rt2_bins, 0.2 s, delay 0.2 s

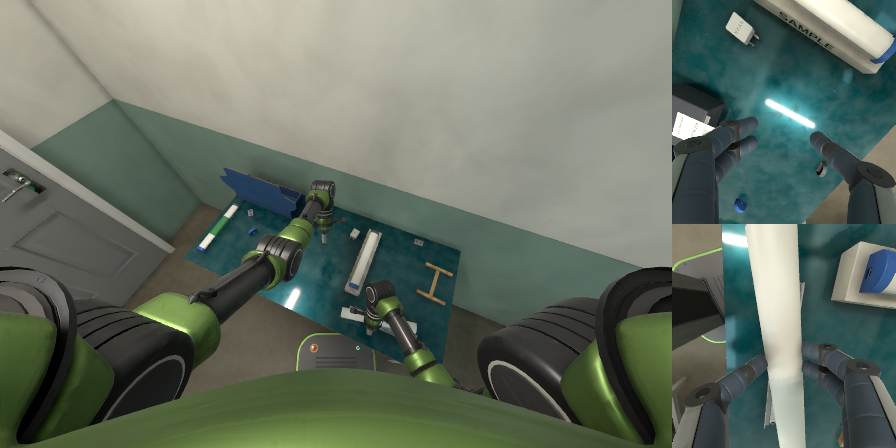R 237 -136 93, 10 -3 -99, 97 -20 11, 34, tips 0 -26 145, 12 26 147, -12 25 147. L 559 46 193, 0 0 -100, -100 0 0, 56, tips 0 37 146, 12 -36 147, -12 -36 147. Base. Camera 101 -1 1060, 51 0 -86, 0 -100 0

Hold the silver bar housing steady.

0 125 132 126 129 130 123 216 128 128 128 128 128 128 128 128 128 128 128 128 128 128 128 140 128 128 128 128 128 128 128 128 128 128 128 128
